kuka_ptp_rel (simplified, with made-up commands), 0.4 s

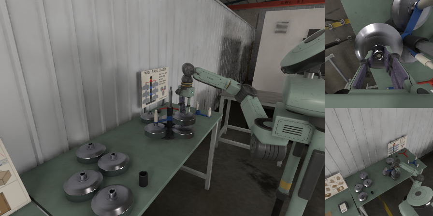R joints 70 110 -68 94 -68 108 -44, 681 -153 194, 3 -1 -100, 97 -25 3, 28. Torso joints 602. Base. Camera 266 798 568, 49 -81 -33, -85 -52 2

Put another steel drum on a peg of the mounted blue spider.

PTP_REL {A1 -0.74, A2 -0.45, A3 -1.00, A4 -0.62, A5 0.01, A6 0.50, A7 -0.17}
GRIP(15.1)
